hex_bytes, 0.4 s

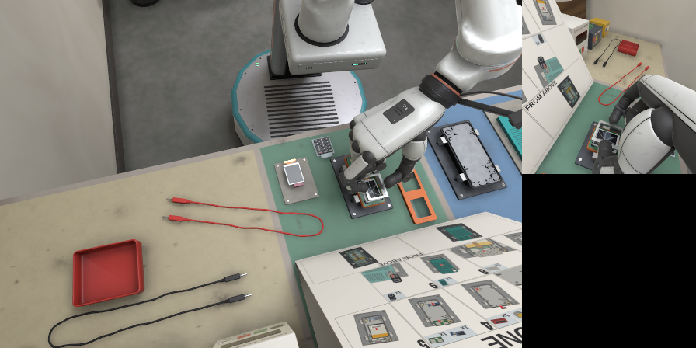R 233 552 180, 7 91 -40, -97 -2 -23, 19, tips 25 39 156, 24 94 156, 9 64 89, -14 61 79, -31 59 72. Camera 605, 1 94 35, 100 -1 0

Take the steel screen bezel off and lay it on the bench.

79774F7A1800800800F8E7F179E8327F4858838800800800800800800800800800
